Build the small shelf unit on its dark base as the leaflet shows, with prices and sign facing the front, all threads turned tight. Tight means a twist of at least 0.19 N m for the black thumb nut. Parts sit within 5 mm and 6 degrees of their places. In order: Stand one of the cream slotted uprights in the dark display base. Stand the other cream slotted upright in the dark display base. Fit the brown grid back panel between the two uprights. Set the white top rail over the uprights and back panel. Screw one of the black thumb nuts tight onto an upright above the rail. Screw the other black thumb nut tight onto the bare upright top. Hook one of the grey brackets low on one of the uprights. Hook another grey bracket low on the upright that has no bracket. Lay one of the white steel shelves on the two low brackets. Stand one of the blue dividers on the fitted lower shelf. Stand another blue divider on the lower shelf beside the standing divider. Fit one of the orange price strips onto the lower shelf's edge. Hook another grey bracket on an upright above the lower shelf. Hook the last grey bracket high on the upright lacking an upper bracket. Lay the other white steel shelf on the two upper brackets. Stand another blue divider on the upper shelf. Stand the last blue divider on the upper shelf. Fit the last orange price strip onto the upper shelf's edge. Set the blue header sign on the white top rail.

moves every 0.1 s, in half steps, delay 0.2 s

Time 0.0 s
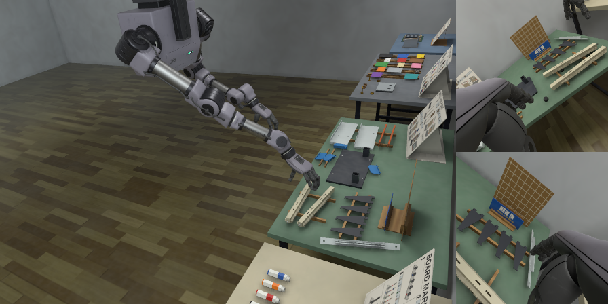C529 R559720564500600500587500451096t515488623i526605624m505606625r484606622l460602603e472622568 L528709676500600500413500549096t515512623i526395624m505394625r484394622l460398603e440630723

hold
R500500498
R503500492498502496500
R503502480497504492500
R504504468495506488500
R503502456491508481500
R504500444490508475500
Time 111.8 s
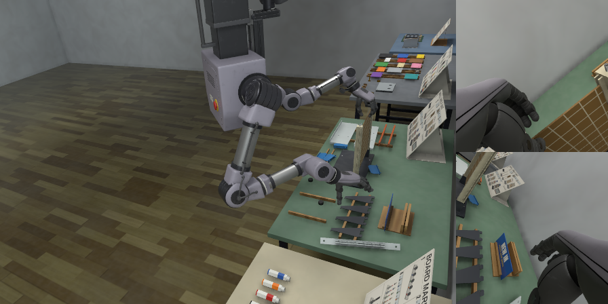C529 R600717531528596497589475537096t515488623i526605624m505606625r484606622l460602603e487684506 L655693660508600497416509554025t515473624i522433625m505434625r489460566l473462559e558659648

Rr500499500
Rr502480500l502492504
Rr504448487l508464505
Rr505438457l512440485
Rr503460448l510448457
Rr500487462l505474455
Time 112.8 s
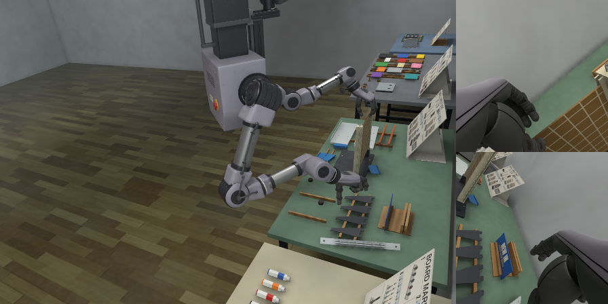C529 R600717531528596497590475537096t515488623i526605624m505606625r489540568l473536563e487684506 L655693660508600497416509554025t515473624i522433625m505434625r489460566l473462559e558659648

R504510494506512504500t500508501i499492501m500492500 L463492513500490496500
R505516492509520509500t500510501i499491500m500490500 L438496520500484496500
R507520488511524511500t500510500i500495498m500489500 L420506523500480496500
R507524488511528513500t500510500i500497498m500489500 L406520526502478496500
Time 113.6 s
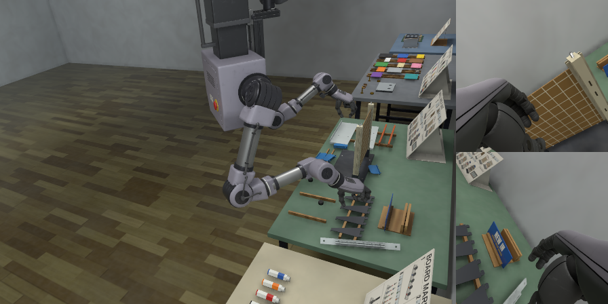C529 R602724528516599502598484509065t515507624i524590625m505586625r489540567l473537560e490686509 L630696667515599501407513534025t515473624i522433625m505434625r489460566l473462559e537680646

R507526488513534513500t500510500i499489500m500489500 L397540517502476494500
R507526486513532513500t500509500i499489500m500489500 L392538519502476494500
R505526486511532513500t500509500i499489500m500495500 L395534517502478494500
R507526486511532513500t500502500i500495500m500496500 L393532515502478496500
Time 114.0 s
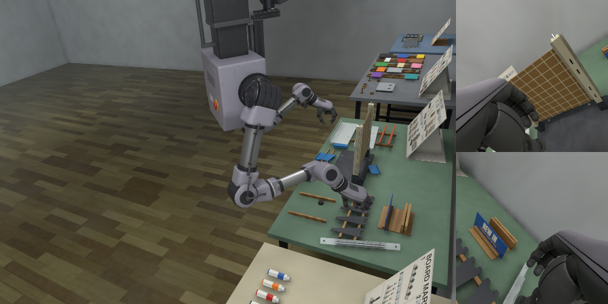C529 R603729526508599510598494483038t515520624i523576625m505571625r489540567l473537560e494688510 L608704672519598506403518517025t515473624i522433625m505434625r489460566l473462559e512691643

R505526488511532511500t500503500i500495500 L393530515502478496500
R505526488511534511500t500502499i500498499m500498499r500500499 L393530513502478496500
R503528488511534511500t500510498i500495499m500495498r500500498l500500498 L393528513502478496500
R507528488513534511500t500501500i500499500m500501500r500500499l500501500 L397526513502480498500
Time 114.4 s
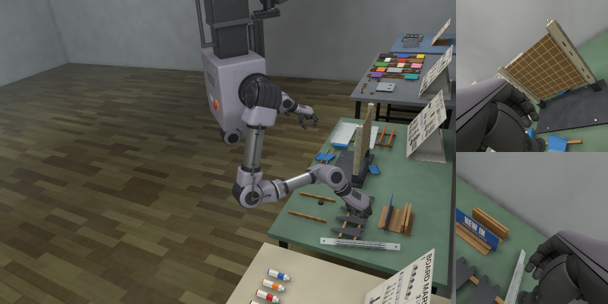C529 R604735523503598518592505460026t515526624i522568625m505566625r489540566l473537560e499689510 L585711675522597511402522502025t515473624i522433625m505434625r489460566l473462559e484694642

R505528488511534511500t500503500i500499500m500499500 L407524510502482498500
R505526488511534513500t500497501i500501501m500502501r500500501l500500501 L425520507502486498500
R503526490511532513500 L448514504502490498500
R505526490511532511500 L474506502
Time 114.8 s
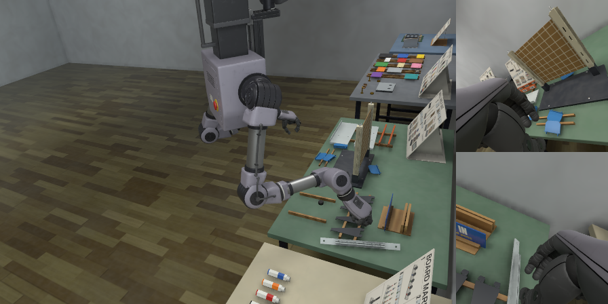C529 R605741521500596527578517439020t515530624i522565625m505564625r489540565l473538559e503690511 L564716678522596516404524488025t515473624i522433625m505434625r489460566l473462559e457688642

R505526488509534511500 L492502501
R503526490509534511500t500499500
R503528492511534511500
R503528490511534511500
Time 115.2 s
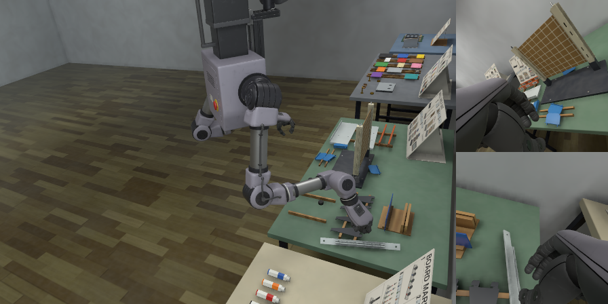C529 R605747519500594535559528424022t515529624i522566626m505565625r489540566l473538560e508691511 L559717678522596517404525485025t515473624i522433625m505434625r489460566l473462559e449684642

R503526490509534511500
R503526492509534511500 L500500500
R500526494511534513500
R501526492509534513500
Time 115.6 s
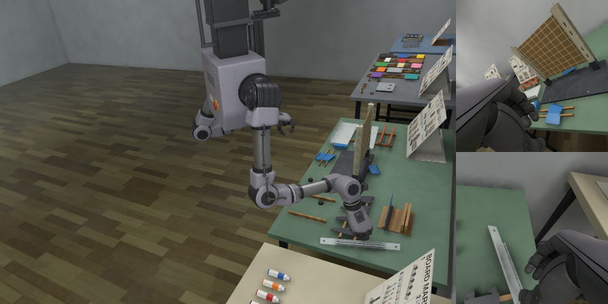C529 R606752517502591542536538415023t515528624i522566626m505565625r489540566l473538560e513692510 L559717678522596517404524485025t515473624i522433625m505434625r489460566l473462559e449684642

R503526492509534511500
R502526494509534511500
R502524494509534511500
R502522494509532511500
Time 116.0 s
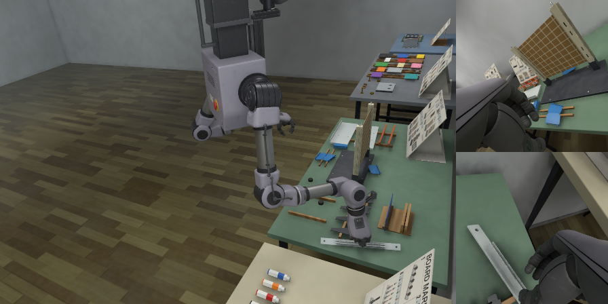C529 R606758516506588548510547412023t515528624i522566626m505565625r489540566l473538560e518692510 L559717678522596517404524485025t515473624i522433625m505434625r489460566l473462559e449684642

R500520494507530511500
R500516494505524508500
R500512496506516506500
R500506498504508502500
